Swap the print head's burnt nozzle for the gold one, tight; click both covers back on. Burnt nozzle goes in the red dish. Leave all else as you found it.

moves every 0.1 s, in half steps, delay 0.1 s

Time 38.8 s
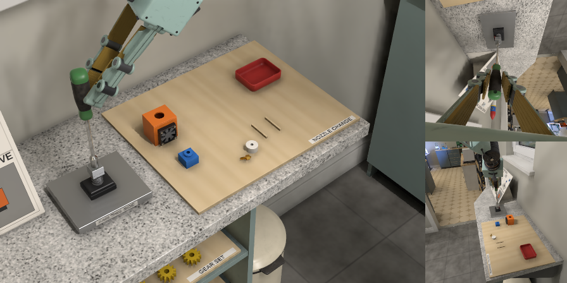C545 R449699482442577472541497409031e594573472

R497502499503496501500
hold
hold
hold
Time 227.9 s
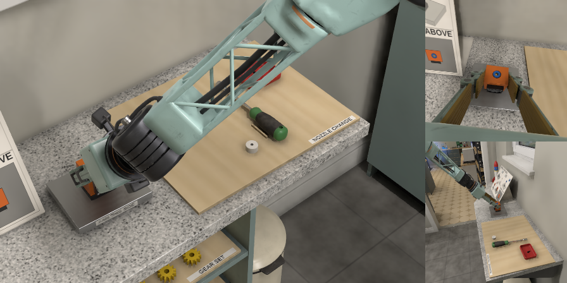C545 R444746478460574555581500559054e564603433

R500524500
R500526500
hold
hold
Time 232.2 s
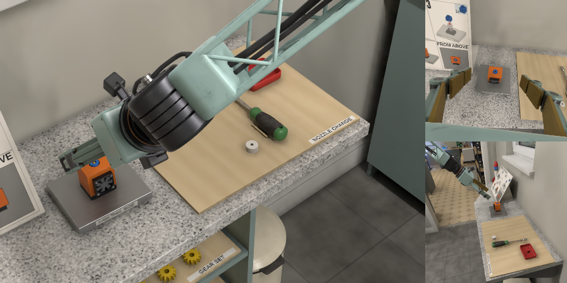C545 R454717464461574555581500559130e580582426

hold
hold
hold
hold
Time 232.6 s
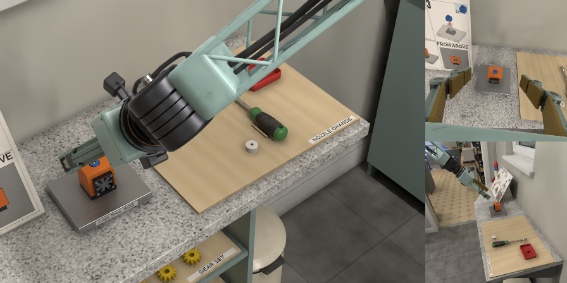C545 R454717464461574555581500559130e580582426

done
